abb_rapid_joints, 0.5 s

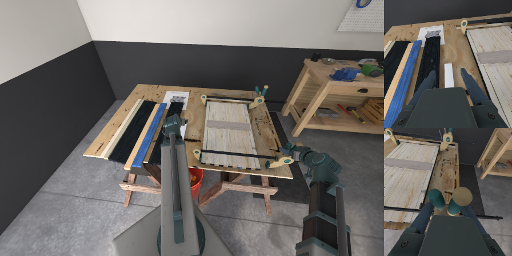R joints -20 55 90 28 -46 -37, 692 145 149, 54 55 -64, 72 -70 0, 60. L joints 60 2 10 18 -40 -24, 388 662 155, 55 56 -61, 71 -70 -1, 64. Torso joints 662. Camera 12 66 767, 44 57 -69, 79 -61 0
T_ROB_R: MoveAbsJ [-19.7,54.6,89.8,27.7,-46.0,-37.4], vmax, fine, tool0;
T_ROB_R: g_MoveTo 59.8;
T_ROB_L: MoveAbsJ [60.2,2.0,9.7,18.2,-40.0,-23.6], vmax, fine, tool0;
T_ROB_L: g_MoveTo 64.0;
Set_torso [661.7];

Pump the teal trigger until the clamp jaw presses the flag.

T_ROB_R: MoveAbsJ [-20.5,53.0,88.1,26.6,-45.5,-35.8], vmax, fine, tool0;
T_ROB_R: g_MoveTo 80.0;
